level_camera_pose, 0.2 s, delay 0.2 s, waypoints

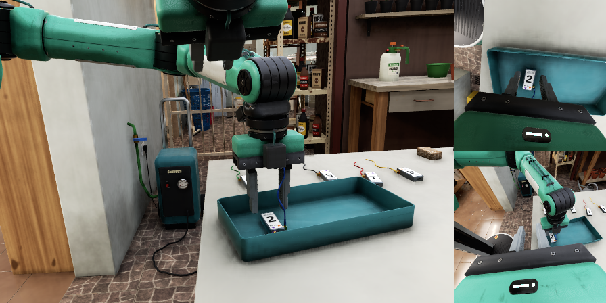R -18 9 419, -13 49 86, 99 -2 16, 24. L 59 257 545, 0 100 -1, 98 0 20, 42. Camera 298, -1 28 96, 100 5 0
R496502355487549586599498516024 L515564386500600499598500520042

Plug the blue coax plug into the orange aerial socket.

R496502355487550586599499515024 L514546392500600500598500519042
